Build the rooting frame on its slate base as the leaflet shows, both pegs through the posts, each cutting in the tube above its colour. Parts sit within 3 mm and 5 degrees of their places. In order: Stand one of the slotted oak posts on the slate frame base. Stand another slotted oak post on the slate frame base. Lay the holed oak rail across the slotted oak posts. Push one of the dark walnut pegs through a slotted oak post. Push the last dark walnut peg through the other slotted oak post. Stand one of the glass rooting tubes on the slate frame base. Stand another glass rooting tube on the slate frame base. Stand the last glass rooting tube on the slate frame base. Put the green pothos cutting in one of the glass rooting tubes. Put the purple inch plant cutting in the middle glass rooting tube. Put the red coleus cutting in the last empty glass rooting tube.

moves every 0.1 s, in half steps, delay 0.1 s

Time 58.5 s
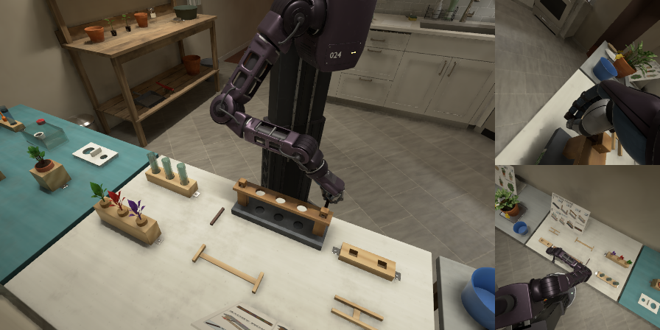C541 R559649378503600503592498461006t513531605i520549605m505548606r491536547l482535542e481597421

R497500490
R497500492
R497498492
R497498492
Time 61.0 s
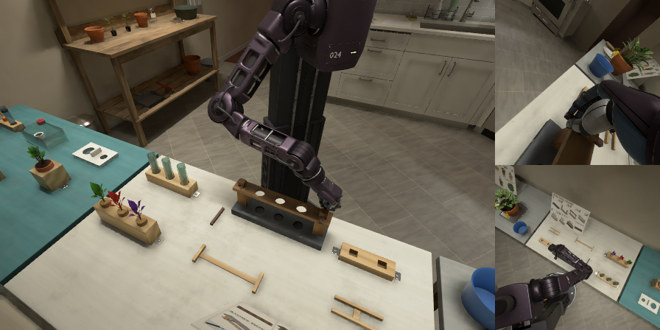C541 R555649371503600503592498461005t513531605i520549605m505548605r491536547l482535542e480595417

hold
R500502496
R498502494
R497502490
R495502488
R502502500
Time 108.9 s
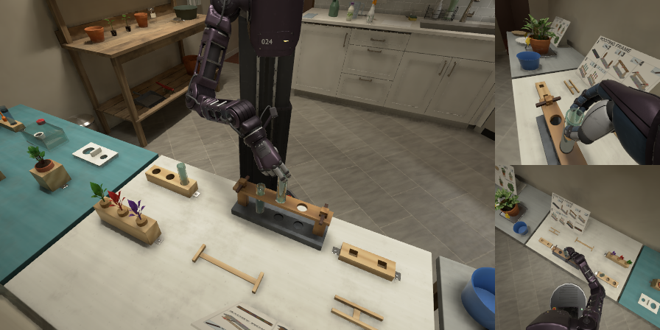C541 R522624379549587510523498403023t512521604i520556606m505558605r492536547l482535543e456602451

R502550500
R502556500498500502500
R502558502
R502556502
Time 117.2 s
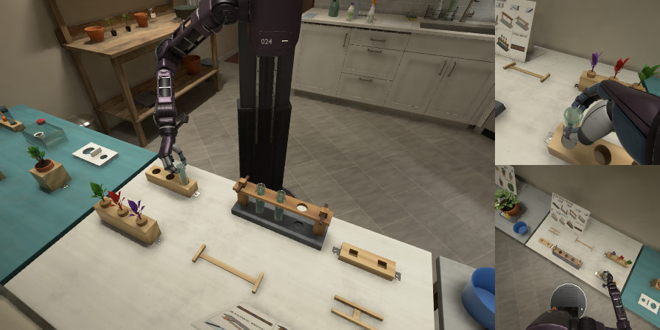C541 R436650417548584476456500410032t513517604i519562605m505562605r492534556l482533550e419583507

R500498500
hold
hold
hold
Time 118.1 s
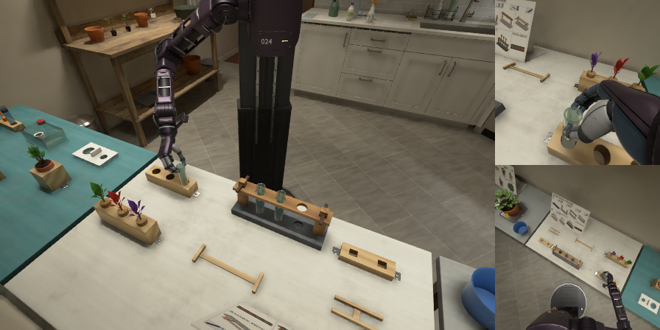C541 R436650417548584476456500410026t513520605i520559605m505558606r492534556l482533551e419582507

Rt501509497i500497499m500497498r500500498l500500498
Rt501515496i499494499m500495498r500500497l501500498
Rt501511497i499495499m500495498l501501498
R502494498r500500498l501501498
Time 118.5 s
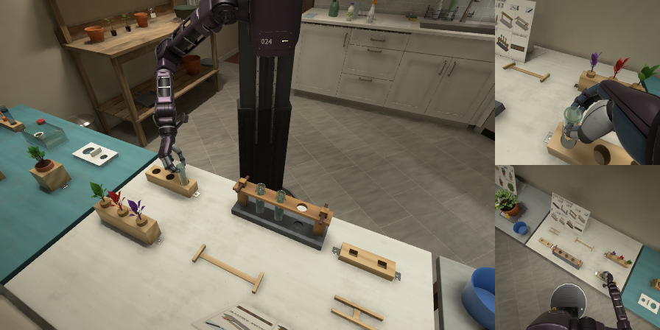C541 R436650417548584476456500410024t513522604i520559605m505558605r492534554l482533549e419582507

R502482498m500494498r500500498l501500498
R504474500i500494499r500500498l500500498
R502470500
R502464500t501512497r500500498l500500498
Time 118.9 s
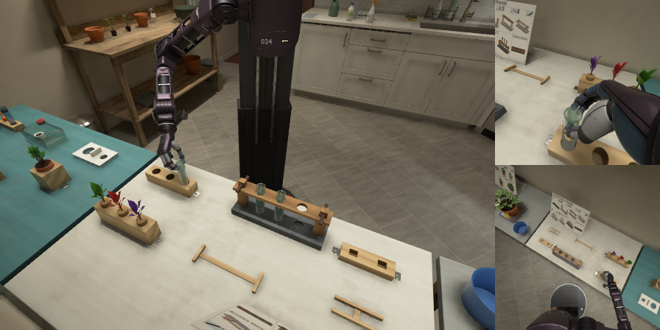C541 R436646417548584476456500410024t513522604i520559605m505558605r492534551l482533546e418581508

R502452498r500500498
R504454498r500500498l500500498
R504462498r500501498
R502476498
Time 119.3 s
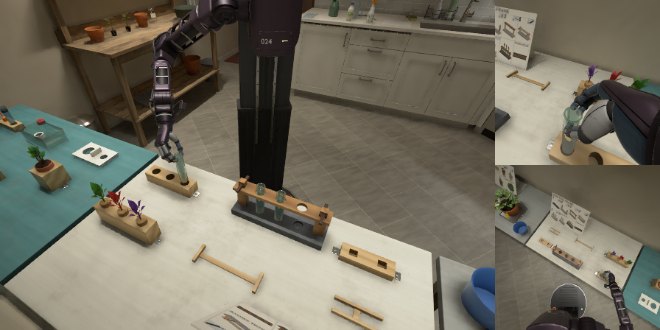C541 R436637417548585476456500410024t513522604i520558605m505558605r492534549l482533544e417577510

R502490500
hold
Rr499501499l500501499
hold
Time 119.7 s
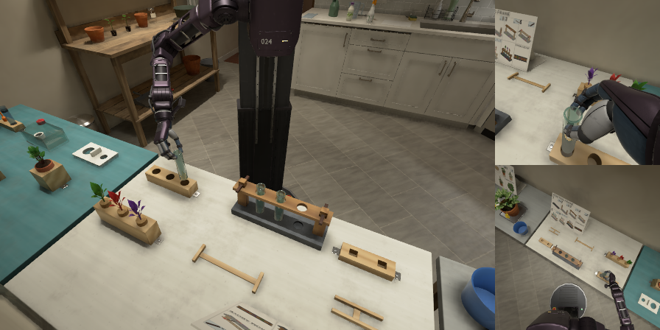C541 R436635417548585476456500410024t513522604i520558605m505558605r492535548l482534544e416576511

R508496495
R519490485500498500500
R536482475
R555474462500496500500
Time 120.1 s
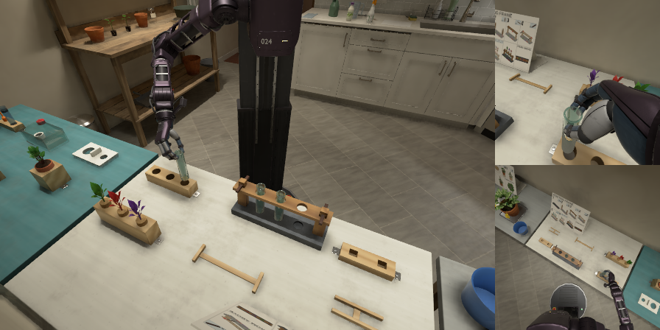C541 R438634415548584477457500410024t513522604i520558605m505558605r491535547l482534543e416577510

R570468453500494500500
R578464446500494500500e512536443
R582462442500494500500
R582460442500494500500
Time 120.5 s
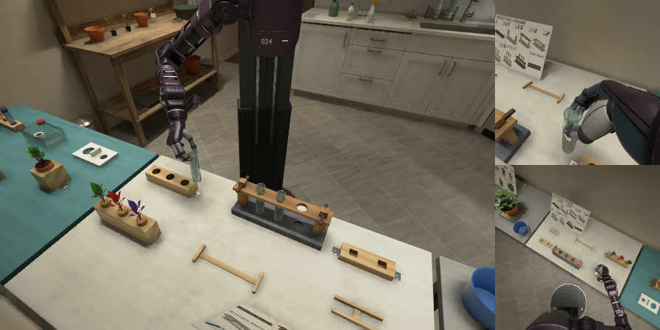C541 R453627404549584478460500408024t513522604i520558605m505558605r491535547l482534543e420585501

R582460444500492500500
R584462444500492500500
R584462444498488500500
R586466446498484500500
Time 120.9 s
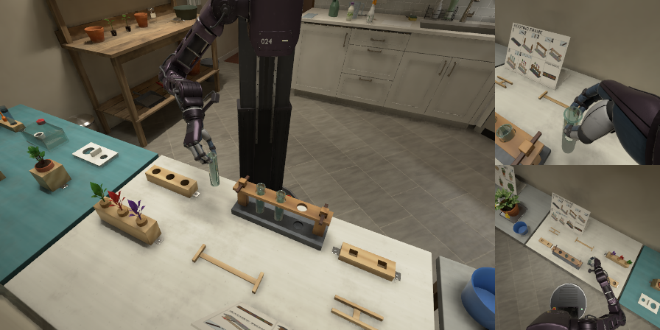C541 R471619392550585481465500406024t513522604i520558605m505558605r491535547l482534543e426594484

R590470448498480500500
R592472451498478498500
R594476453498474498500
R596478455498470500500
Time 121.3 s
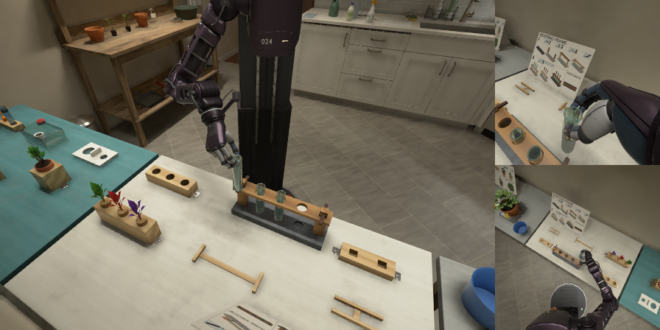C541 R490613381553584488480499402024t513522604i520558605m505558605r491535547l482534543e435598466

R595482459498468500500
R597488463498468498500
R598496471498470498500
R602510481498474500500
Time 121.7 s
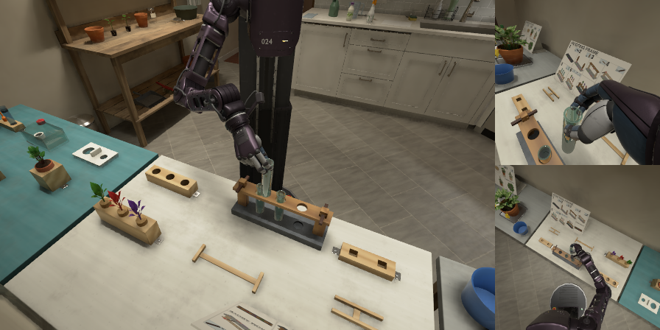C541 R511610372554584500504498400024t513522604i520558605m505558605r491535547l482534543e447597449

R597522493498478500500
R590528501498482498500
R572530505498488498500
R546530505500492500500
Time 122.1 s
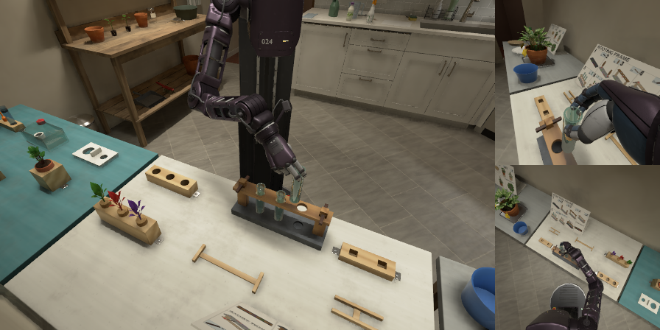C541 R532614371554584508520497402024t513522604i520558605m505558605r491535547l482534543e460597441

R524528506500496500500
R512526503
R504520502
hold
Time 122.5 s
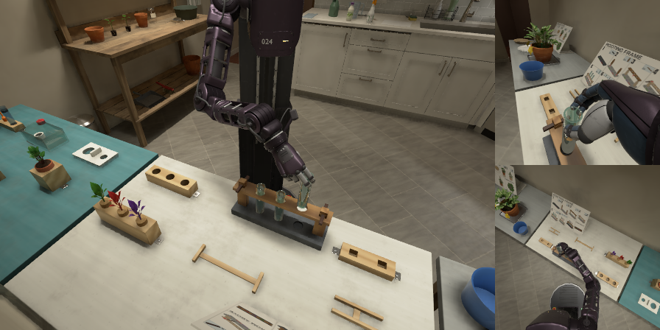C541 R536620371554584510522497403024t513522604i520558605m505558605r491535547l482534543e465598441

hold
R502498502
hold
hold
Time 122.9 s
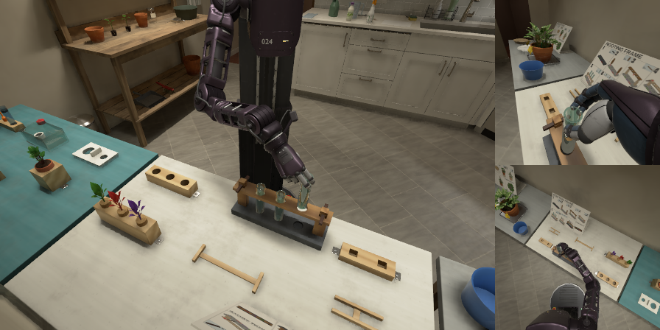C541 R536621371554584510522497403024t513522604i520558605m505558605r491535547l482534543e465598441

hold
R504498504
hold
hold
hold
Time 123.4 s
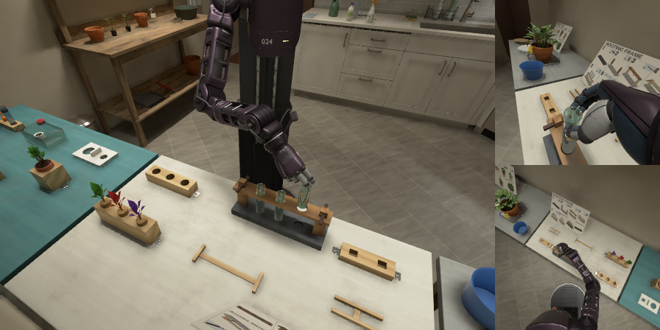C541 R536621372554584510522497403024t513522604i520558605m505558605r491535547l482534543e465599442

R504506502i499494498r500501500l500501500
R504514502500500498500
R504520502
R502524502
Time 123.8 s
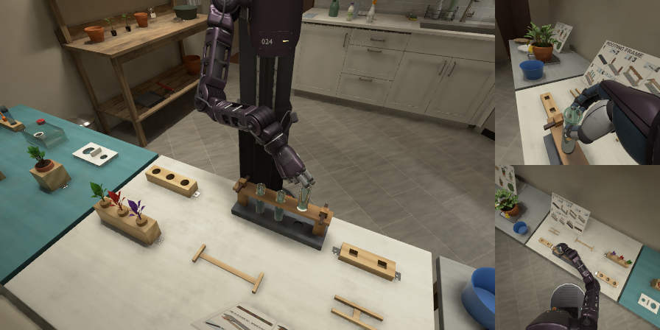C541 R536623372554583510522497403024t513522604i520558605m505558605r491536547l481535543e465599442

R502536502
R502550502
R502556502
R502558500
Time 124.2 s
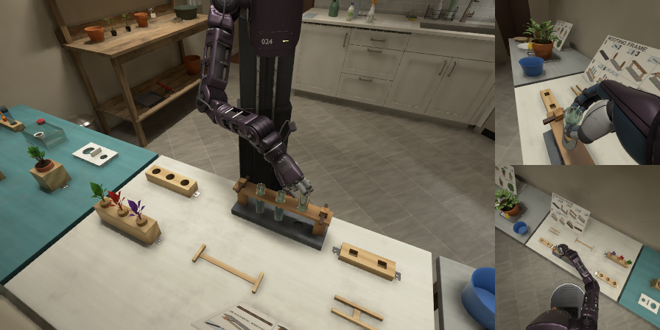C541 R537631372555583510522497403024t513522604i520558605m505558605r491536547l481535543e466600444

R502556502
R502548502
R502536502
R502524502
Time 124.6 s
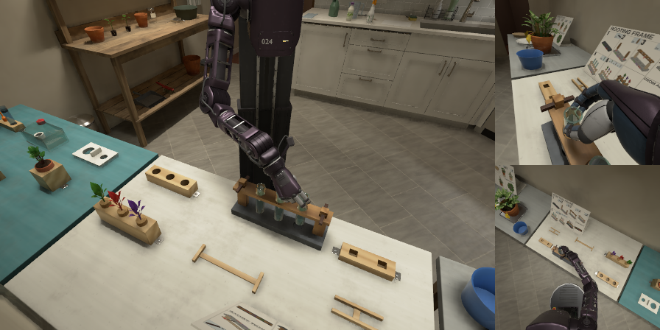C541 R537643372555583510522497403024t513522604i520558605m505558605r491536547l481535543e469602445

R502516502
R502512502
R502506502
hold
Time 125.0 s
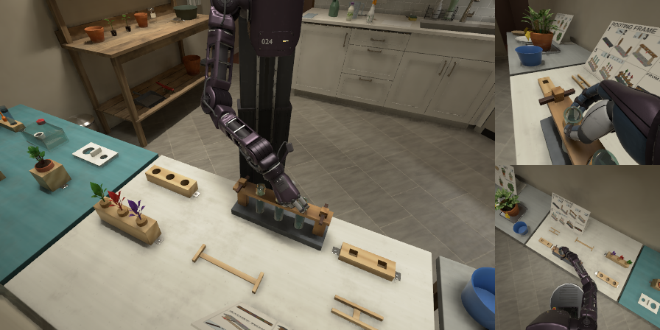C541 R537647372555583510522497403024t513522604i520558605m505558605r491536547l481535543e470602445

R502500500
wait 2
Rt501509498i499495499m500496499
R502500502500500498500t500503500i500498500m500499500
Rt500499500i500501500m500501500
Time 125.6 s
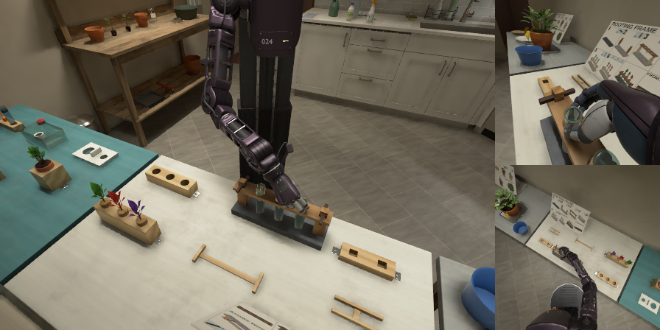C541 R537647372555583510522497403024t513521604i520558605m505558605r491536547l481535543e470602445

Rt500497500i500503500m500503500
Rt500495500i500505500m500505500
Rt500487500i500512500m500512500r500498502l501498502
Rt500490500i500509500m500510500r500497503l501497503
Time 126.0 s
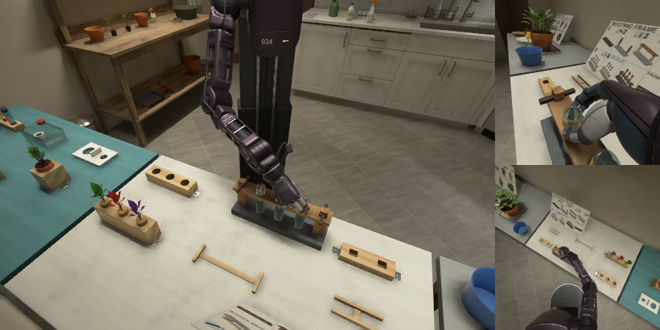C541 R537647372555583510522497403033t513517604i520563605m506562605r491536547l481535543e470602445

Rr500499505l500499503
Rr500500503l500500502
R500496500r500500502l500500502
R492484499r500500502
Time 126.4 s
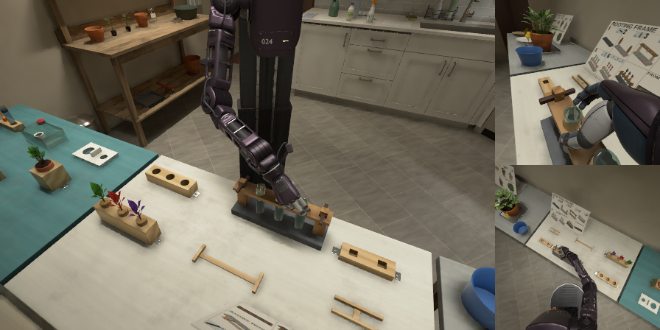C541 R537647372555583510522497403049t513508604i520570605m506571605r491534552l482533546e470602445

R482470499
R466452502500502500500r500500502l501500501
R451438506500508500500r500500502l501500501
R434436521500520500500l500500501
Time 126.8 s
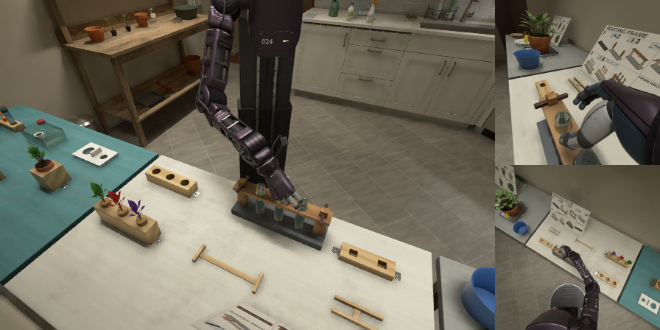C541 R531639372555583509521497402050t513508604i520571605m506571605r491534554l482533548e465602446

R421440538500530498500l500500501
R416442546500536498500l500500502
R416444548500538498500
R414450546500538498500
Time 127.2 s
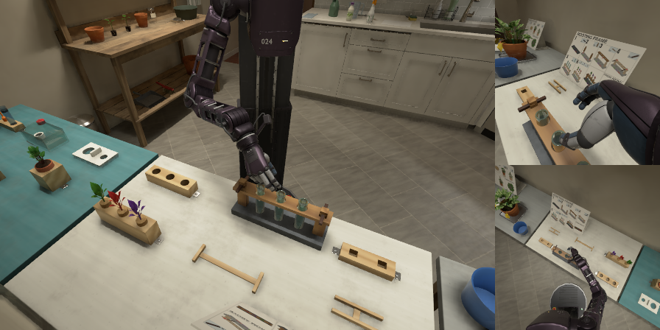C541 R511625380557582494494497400050t513508604i520571605m506571605r491534555l482533550e450605461

R413458544502538500500
R407466541502538500500
R405474539500538498500e457492565
R401482539500540498500
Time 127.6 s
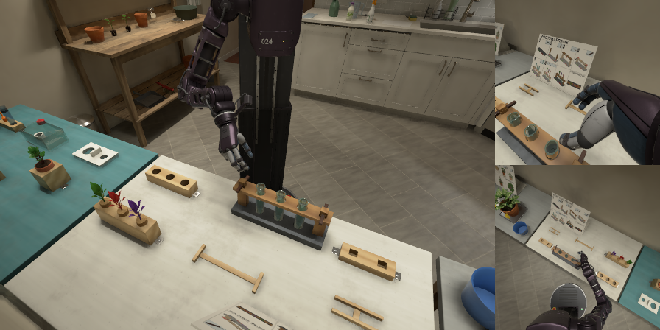C541 R493617387554582480469497405050t513508604i520571605m506571605r491534555l482533550e444605472

R399490535500540500500
R397498533500538500500
R395504532500538498500
R393506530500538498500
